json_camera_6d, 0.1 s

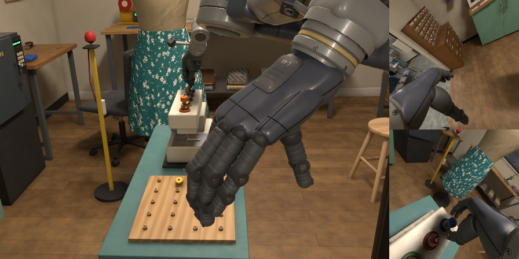R -18 -193 1520, 4 92 38, -29 -36 89, 39, tips 15 20 124, 24 73 125, 7 73 125, -10 40 64, -21 39 59. L 60 60 392, 4 92 39, 95 -16 27, 96, tips 15 12 123, 21 -106 124, 4 -106 125, -13 -107 122, -28 -104 102. Base. Camera 661, -4 -92 -39
{"right": {"position": [-0.018, -0.193, 1.520], "rotation": [-0.956, 0.146, -0.253, -0.290, -0.358, 0.888], "gripper": 0.039, "thumb": [0.015, 0.020, 0.124], "index": [0.024, 0.073, 0.125], "middle": [0.007, 0.073, 0.125], "ring": [-0.010, 0.040, 0.064], "little": [-0.021, 0.039, 0.059]}, "left": {"position": [0.060, 0.060, 0.392], "rotation": [-0.313, -0.360, 0.879, 0.949, -0.157, 0.274], "gripper": 0.096, "thumb": [0.015, 0.012, 0.123], "index": [0.021, -0.106, 0.124], "middle": [0.004, -0.106, 0.125], "ring": [-0.013, -0.107, 0.122], "little": [-0.028, -0.104, 0.102]}, "base": [0.000, 0.000, 0.000]}

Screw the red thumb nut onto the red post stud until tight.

{"right": {"position": [-0.019, -0.195, 1.519], "rotation": [-0.956, 0.147, -0.253, -0.290, -0.358, 0.888], "gripper": 0.039, "thumb": [0.015, 0.020, 0.124], "index": [0.024, 0.074, 0.125], "middle": [0.007, 0.073, 0.125], "ring": [-0.010, 0.040, 0.065], "little": [-0.021, 0.039, 0.060]}, "left": {"position": [0.060, 0.060, 0.392], "rotation": [-0.313, -0.362, 0.878, 0.949, -0.158, 0.273], "gripper": 0.096, "thumb": [0.015, 0.012, 0.123], "index": [0.021, -0.106, 0.124], "middle": [0.004, -0.106, 0.125], "ring": [-0.013, -0.107, 0.122], "little": [-0.028, -0.104, 0.102]}, "base": [0.000, 0.000, 0.000]}
